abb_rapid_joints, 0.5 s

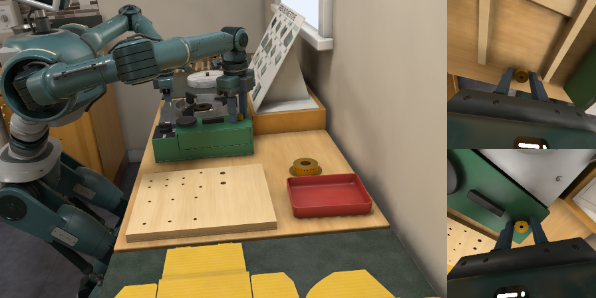R joints 106 33 -104 80 -76 87 -90, 537 -186 98, -1 0 -100, 71 70 -1, 36. L joints 112 57 -121 131 -88 74 70, 334 216 13, -1 0 -100, 0 -100 0, 36. Torso joints 252. Base. Camera 407 -1280 506, 7 91 -41, 99 -11 -8
T_ROB_R: MoveAbsJ [105.9,33.1,-104.4,79.7,-75.7,87.4,-90.2], vmax, fine, tool0;
T_ROB_R: g_MoveTo 35.5;
T_ROB_L: MoveAbsJ [112.4,57.3,-121.1,131.4,-88.2,73.6,70.4], vmax, fine, tool0;
T_ROB_L: g_MoveTo 35.9;
Set_torso [252.4];
Set_base [0.0,0.0,0.0];

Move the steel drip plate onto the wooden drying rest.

T_ROB_R: MoveAbsJ [108.7,33.1,-102.7,80.2,-73.5,90.7,-88.0], vmax, fine, tool0;
T_ROB_L: MoveAbsJ [116.7,58.4,-117.4,131.6,-81.9,78.2,68.9], vmax, fine, tool0;
Set_base [0.1,0.0,0.0];
